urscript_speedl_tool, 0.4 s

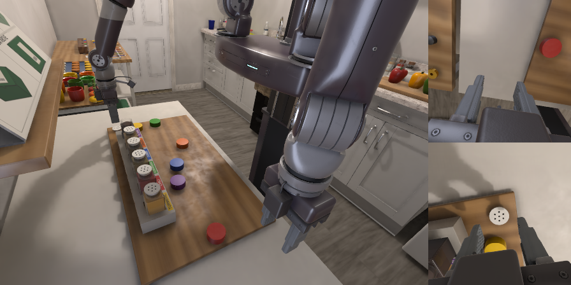R -372 418 750, 1 100 0, -47 0 88, 53. L 140 331 217, 0 100 0, -47 1 88, 47. Base. Camera 495, 4 57 82, 100 -7 0

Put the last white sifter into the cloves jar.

speedl(in_tool([-0.001, 0.002, 0.021, 0.00, 0.00, 0.00]), a=5) # right
rq_move(112) # right
speedl(in_tool([0.000, -0.001, 0.000, 0.00, 0.00, 0.00]), a=5) # left
rq_move(128) # left
set_base([0.000, 0.000, 0.000])
